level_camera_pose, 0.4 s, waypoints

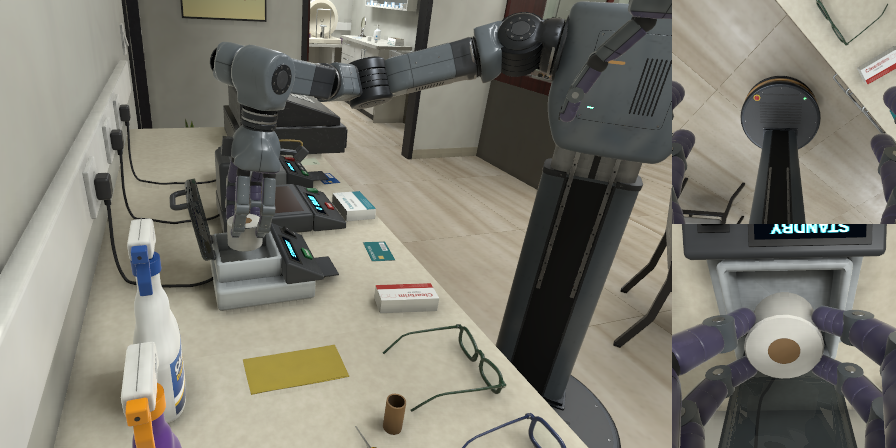R -143 387 774, -14 99 -4, 32 0 -95, 42, tips 22 -30 176, 22 31 176, -22 32 176, -22 -33 176. L 392 116 579, 0 100 0, -89 0 45, 151, tips 22 88 176, 22 -88 176, -22 -88 176, -22 88 176. Camera 521, 3 44 90, 100 -6 0
R464597444486599496532500405042t500500500i500500500m500500500r500500500 L598529395500600500411500545151t500500500i500500500m500500500r500500500

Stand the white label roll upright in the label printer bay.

R464605444486599496532500405027t500511497i500482494m500481495r500519495
